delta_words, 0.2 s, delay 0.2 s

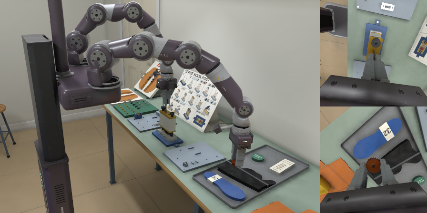R 302 609 998, 0 100 1, -14 -1 99, 34. L 35 532 1447, 0 100 -2, 88 2 47, 4. Base. Camera 742, 0 36 93, 100 -1 0

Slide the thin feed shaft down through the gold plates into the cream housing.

R right 0 close 34 L down 8 away 1 tipleft 1 close 4 B500500500
